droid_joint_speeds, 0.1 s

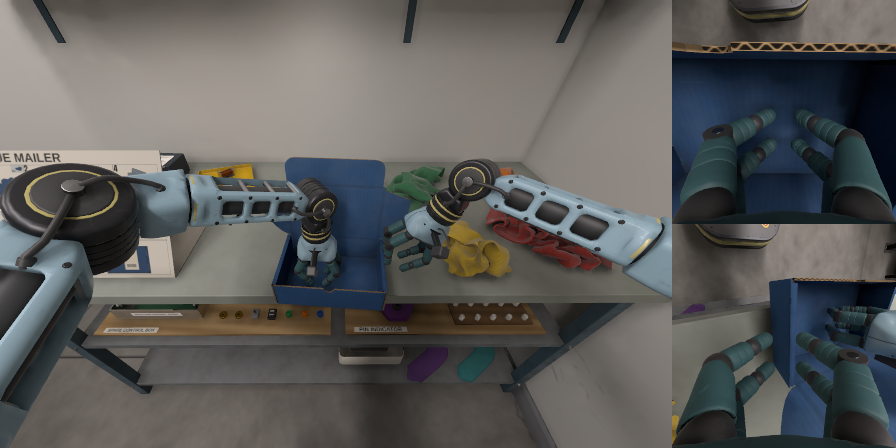R joints 89 50 -87 96 -73 72 138, 510 -130 915, 3 44 -90, 7 89 45, 23, tips 19 -19 131, 19 20 131, -19 21 131, -19 -18 131. L joints 104 12 -119 76 -70 69 143, 520 41 837, 1 0 -100, 7 100 0, 18, tips 18 18 130, 19 -16 130, -19 -16 130, -19 16 130. Torso joints 619. Base. Camera 136 1 1328, 76 0 -65, 0 -100 0

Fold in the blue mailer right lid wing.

[-0.39, 0.38, 0.38, -0.41, 0.83, -0.03, -1.02, 0.80, 0.000, -0.036, 0.013, 0.000, 0.049, 0.024, 0.000, 0.059, 0.024, 0.000, -0.062, 0.020, 0.00, 0.01, 0.00, 0.01, 0.00, -0.01, 0.00, 0.80, 0.000, 0.000, 0.000, 0.000, 0.000, 0.000, 0.000, 0.000, 0.000, 0.000, 0.000, 0.000, 0.001, 0.000, 0.000, 0.00]
